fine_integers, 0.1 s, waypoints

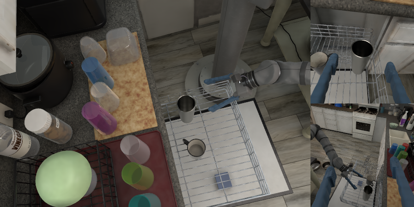R 344 -57 1346, 39 84 -38, 92 -32 24, 124. L 446 160 871, 57 -59 -57, -72 -69 0, 108. Camera 820 349 1834, -20 -33 -92, -64 76 -14
34437,-5724,134606,-17478,-14613,-13886,12400,44559,15981,87086,23025,-9796,12040,10812

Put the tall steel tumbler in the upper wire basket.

done
